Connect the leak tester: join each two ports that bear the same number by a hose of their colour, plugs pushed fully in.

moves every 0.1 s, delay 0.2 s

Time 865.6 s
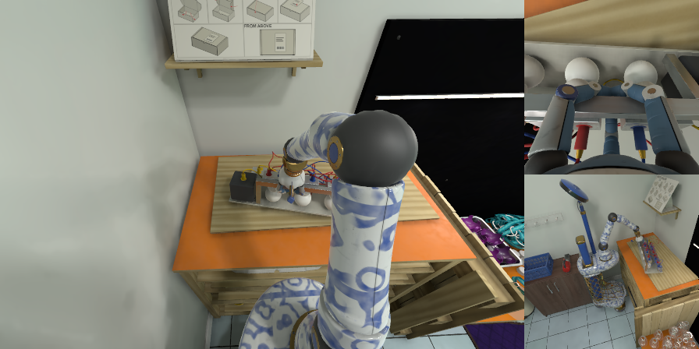C545 R526652383503597524419488558000t500494633i505502634m495503634e534540305 E497546

R512495519
R510495517
R508496515
R507496513
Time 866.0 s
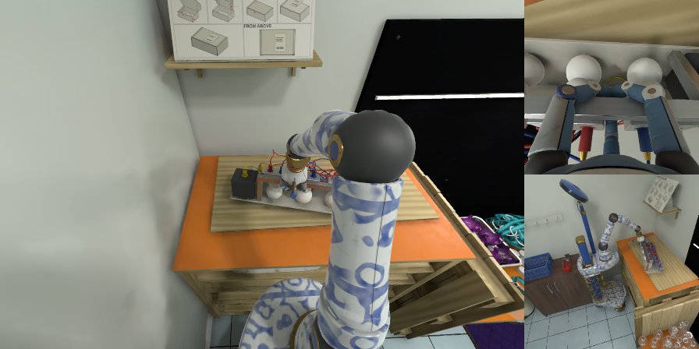C545 R528651387503597525419487558000t500494633i505502634m495502634e535541308 E497546

hold
hold
hold
hold
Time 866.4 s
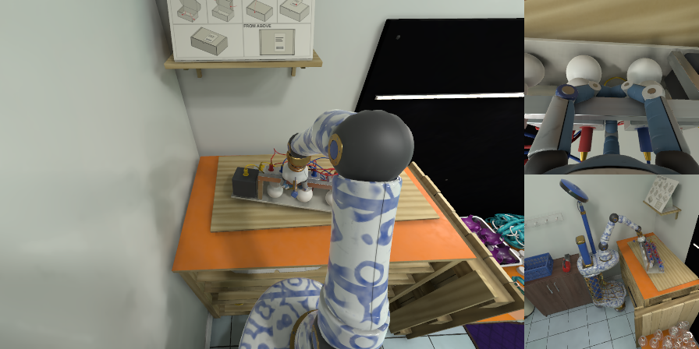C545 R529652388503597525419487558000t500494633i505502634m495502634e535542308 E497546

hold
hold
hold
Rt500518484i477487474m523487474
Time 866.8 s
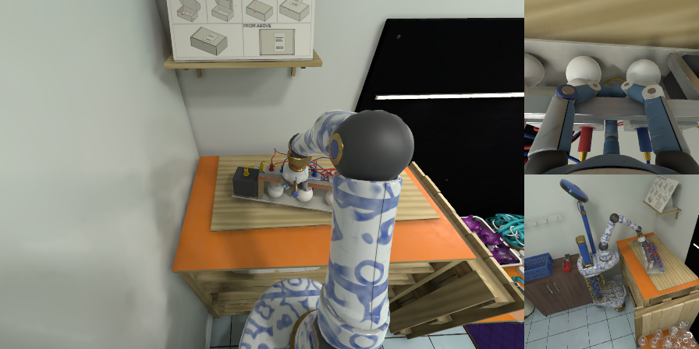C545 R529652388502597525419487557000t500494633i505502634m495502634e536542308 E497546

hold
Rt500521482i474486470m526486470
Rt500527473i468482455m531483456
Rt500524478i472485464m528485464
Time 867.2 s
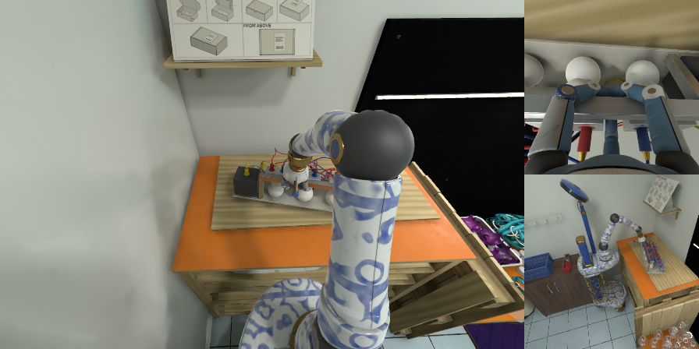C545 R529653388501597525419486557000t500493633i505502634m495502634e536542308 E497546

Rt500523479i473485466m527485466
hold
Rt500524478i472485464m528485464
hold
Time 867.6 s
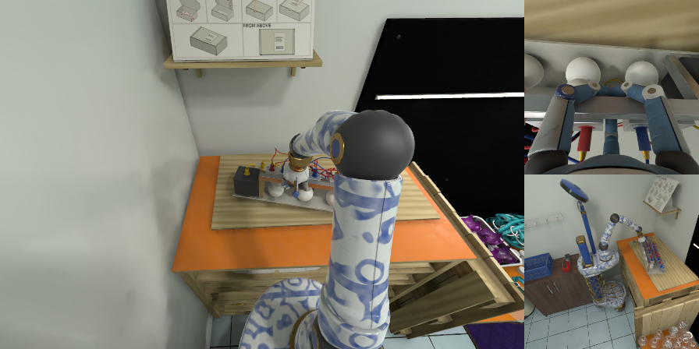C545 R529653388501597525419486557000t500493633i505502633m495502634e536542308 E497546

R503489504
R504489506
R507489507
R510490509
R514491511t500523479i473485466m527485466
